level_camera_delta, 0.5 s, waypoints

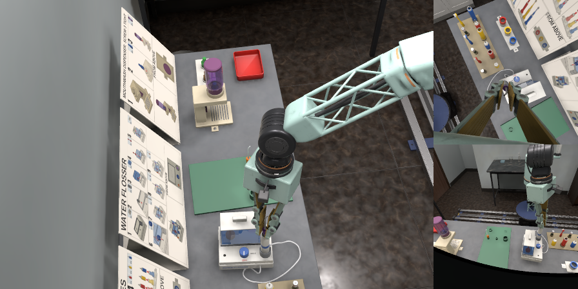R 43 1347 709, -9 98 -18, -88 1 47, 14. Camera 1546, -5 81 59, 100 6 0

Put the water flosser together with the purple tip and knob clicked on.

R500515500500500500486
